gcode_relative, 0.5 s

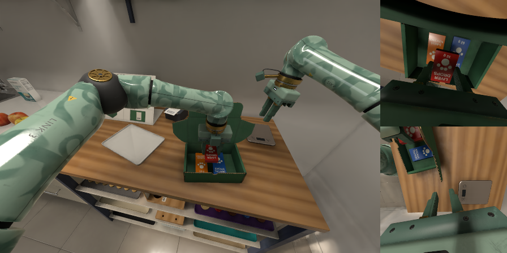R 602 -195 230, -2 15 -99, 99 15 0, 27. L 492 -7 110, -1 1 -100, 13 -99 -1, 49. Base. Head 11 39. Camera 151 15 505, 76 14 -63, 18 -98 0

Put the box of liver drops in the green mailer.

T2 G91 G1 X9.5 Y-38.1 Z-1.8 A0.0 B0.0 C0.7 S37.6
